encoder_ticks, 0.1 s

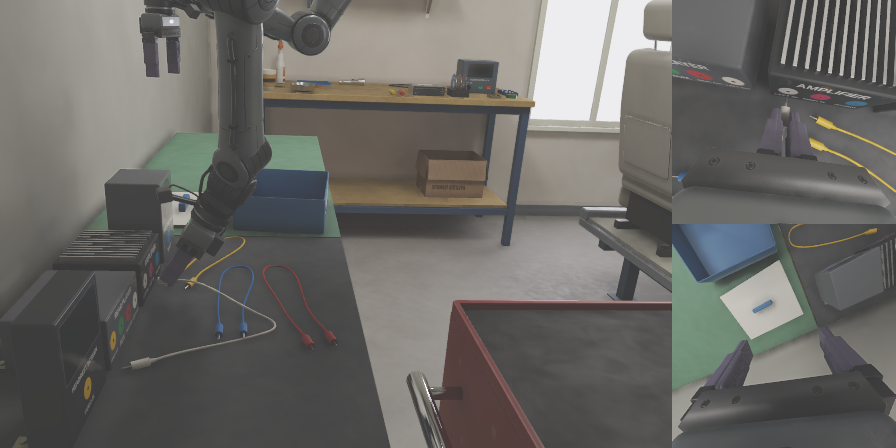R joints 28 -11 -29 84 11 -114 21, 515 3 375, 0 0 -100, 0 100 0, 94. L joints 31 54 -112 84 22 -39 -75, 322 395 53, 52 15 -84, 27 -96 -1, 11. Torso joints 784. Base. Camera -149 1301 511, 17 -93 -33, -98 -20 4
2364,1922,1718,3005,2172,752,2282,94,2399,2663,772,3001,2294,1605,1200,11,784,0,0,2048

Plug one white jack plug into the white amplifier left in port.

2364,1922,1718,3005,2172,752,2282,94,2404,2662,779,2994,2279,1611,1206,0,784,0,0,2048
